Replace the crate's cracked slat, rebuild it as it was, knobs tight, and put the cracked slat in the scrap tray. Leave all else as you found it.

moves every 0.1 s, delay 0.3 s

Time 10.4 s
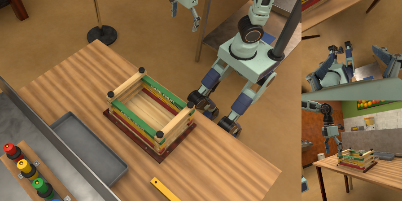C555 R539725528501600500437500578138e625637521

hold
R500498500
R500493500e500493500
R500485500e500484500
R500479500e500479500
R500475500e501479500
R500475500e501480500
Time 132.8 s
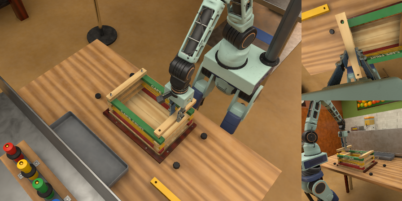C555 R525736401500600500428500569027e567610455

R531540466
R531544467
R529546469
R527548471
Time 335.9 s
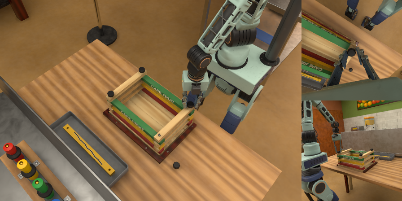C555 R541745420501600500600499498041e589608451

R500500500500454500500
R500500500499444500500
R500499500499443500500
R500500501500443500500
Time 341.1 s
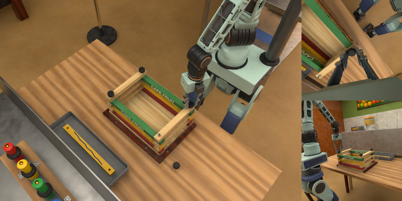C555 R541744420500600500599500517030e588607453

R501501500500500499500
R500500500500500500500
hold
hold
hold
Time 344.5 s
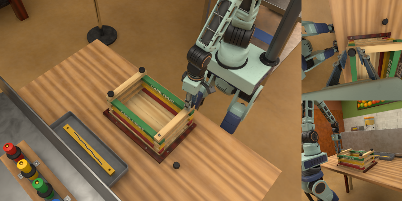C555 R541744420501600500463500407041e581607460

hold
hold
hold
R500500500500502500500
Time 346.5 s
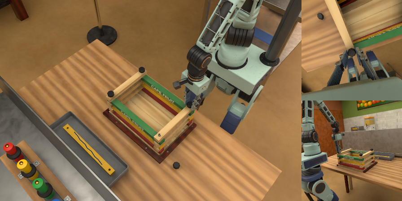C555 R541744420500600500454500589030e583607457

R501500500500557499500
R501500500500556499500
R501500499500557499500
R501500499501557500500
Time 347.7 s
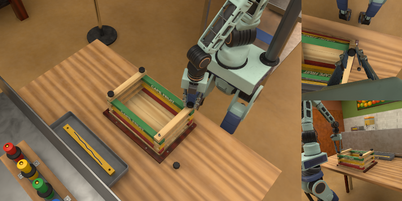C555 R541744420500600500592500462030e590608450

R500500500500500500500
hold
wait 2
R500500499500499500511
hold
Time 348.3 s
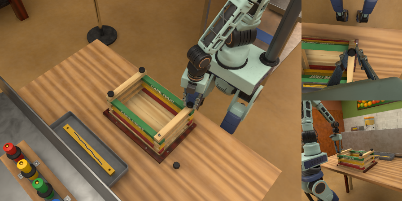C555 R541744420500600500591500459030e590608450

hold
hold
hold
R500500500500485500500
R501500500500463500500
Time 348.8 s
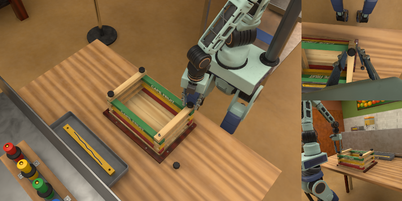C555 R541744420500600500591500459041e590608450

R501500500500449500500
R500500501500444500500
R500500500499443500500
R500500500499443500500
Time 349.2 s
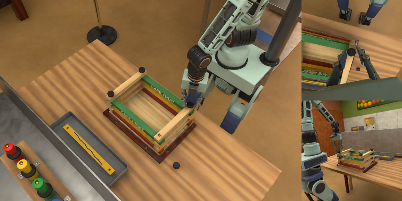C555 R541744420500600500600500494041e588608452

R500500500500443500500
R500500500500443500500
R500500500500443500500
R500500500499444500500
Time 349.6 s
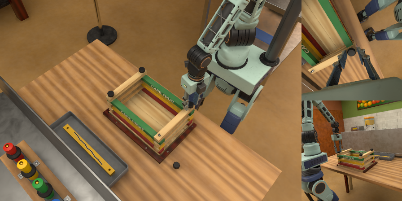C555 R541745420500600500571500570041e586607455

R500500500499443500500
R500500500500443500500
R500500500500444500500
R499500500500443500500
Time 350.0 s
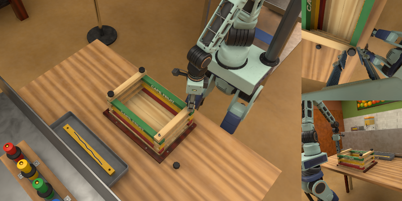C555 R541745420501600500494500600041e584607457

R499500500500443500500
R500500500499443500500
R500500500499443500500
R500500500500444501500
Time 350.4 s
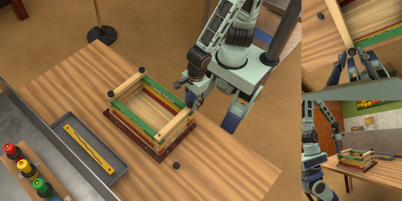C555 R541745420501600500421500562041e583607458

R500500500500443501500
R500500500500444500500
R500500500500444500500
R500500500500443500500
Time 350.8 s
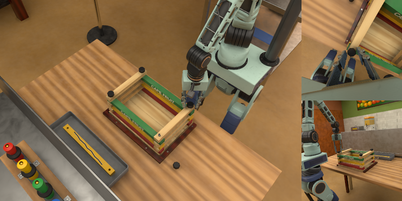C555 R541745420500600500402500482041e582607459

R500500500500443500500
R500500500499443500500
R500500500499444500500
R500500500500444500460
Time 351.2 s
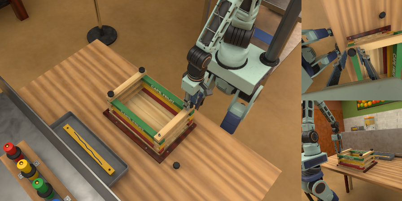C555 R541745420501600501448501414041e581607459

R500500500500458500500
R500500500500480500500
hold
hold
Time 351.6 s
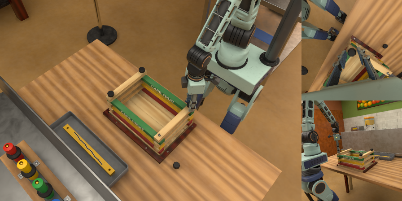C555 R541745420501600500527500404039e580607460

hold
hold
hold
R500500500500500500511
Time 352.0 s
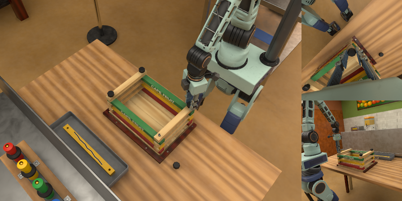C555 R541745420501600500536500407030e580607460

hold
hold
hold
R500500500500498500500
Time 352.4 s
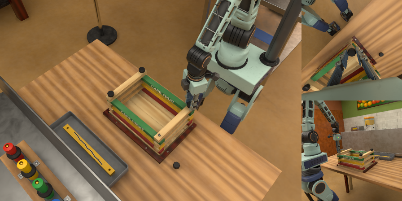C555 R541745420501600500536500407038e580607460

R500500500500489500500
R500500500500483500460
R500500500500487500500
hold
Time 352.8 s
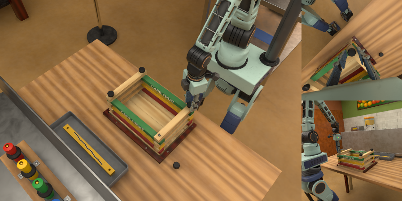C555 R541745420501600500539500408041e580607460

hold
hold
hold
hold
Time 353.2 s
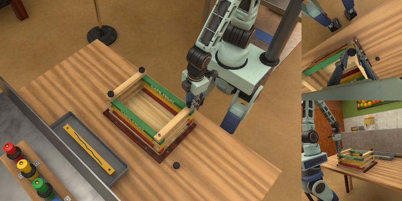C555 R541745420501600500552500415029e580607460

hold
R500500500500524500500
R500500500500549500500
R500500500500558500500
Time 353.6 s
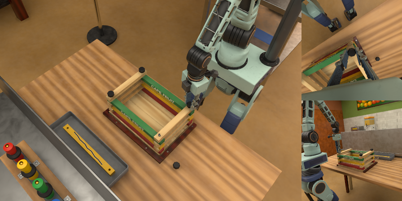C555 R541745420501600500552500415029e580607460

R500500500500558500500e504500497
R500500500500558500500
R500500500500558500500
R500500500500559500500
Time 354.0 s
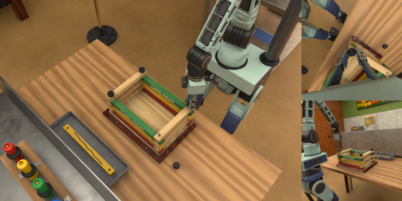C555 R541745420501600500488500401029e581607460

R500500500500559500500
R500500500500558499500
R500500500500558499500
R500500500500558499500
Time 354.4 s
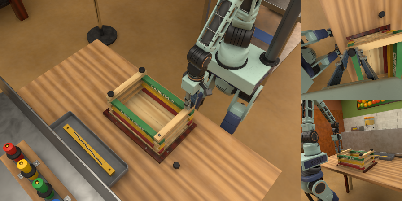C555 R541745420500600500416500445029e582607459

R500500500500559499500
R500500500500558499500
R501500500500558499500e504501494
R501500500500558499500
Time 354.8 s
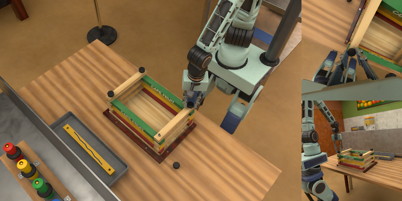C555 R541745420500600500404500529029e582607458

R501500500500558499500
R501500500500559499500
R501500500500559499500
R501500500499558499500
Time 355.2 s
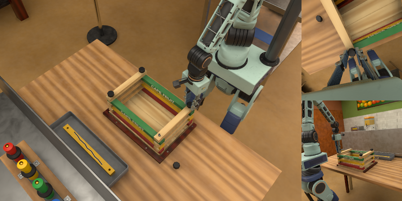C555 R541745420500600501459499591029e584607456

R501500500499556499500
R501500500499547499500
R501500500500536499500
R501500499500531499500
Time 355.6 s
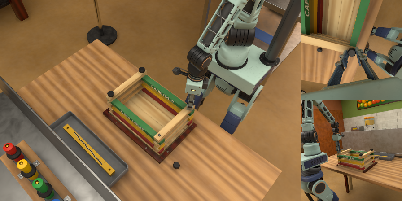C555 R541745420500600501543499590029e585607455

R501500499500530499500e505501495
R501500499500530499500
R501500499500529500500
R501500499500522500500
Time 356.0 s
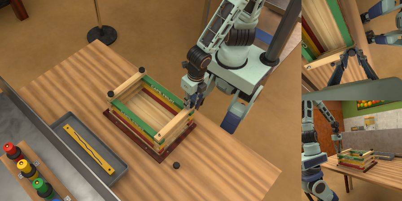C555 R541745420500600500583500556029e586607454

R501500499500515500500
R501500499500512499500
R501500499500512499500
R501500499500512500500
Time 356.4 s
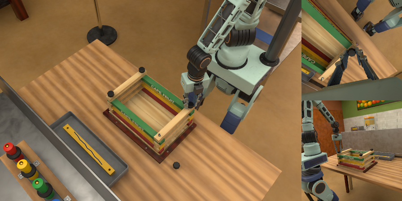C555 R541745420500600500597500524029e587608453

R501500500500510500500
R501500500500507499500
hold
hold
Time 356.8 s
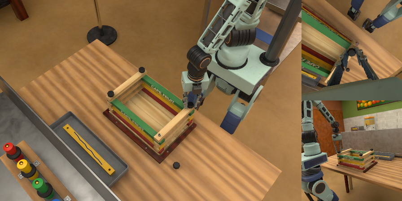C555 R541745420500600500600500509029e588608453

R501500499500502500523
hold
hold
hold
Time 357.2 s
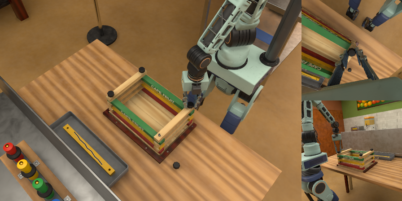C555 R541745420500600500600500506029e588608453

R500498501
R500489500
R500480499500498499500
R498473493500490500500
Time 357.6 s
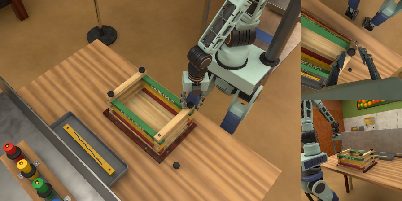C555 R541745420500600500600500504052e588608453

R495472485500479500500
R493481475500466500500
R491491466500455500500
R490500461500449500500
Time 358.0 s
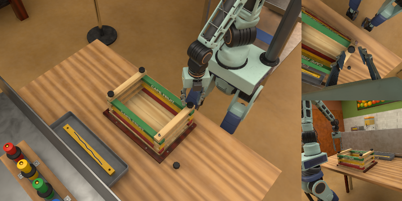C555 R541735418500600500599500515052e587606463

R490506461500448500500
R489511462499447500500
R489514462499448500500
R490518462499449500500
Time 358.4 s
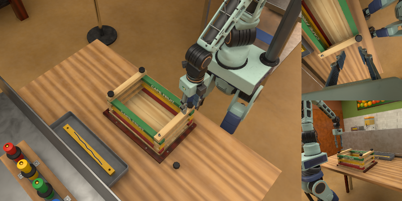C555 R537732403501600501568499573052e588609447

R490522462499448501500
R489528462499448501500
R489534463499449500500
R490542465499453500500
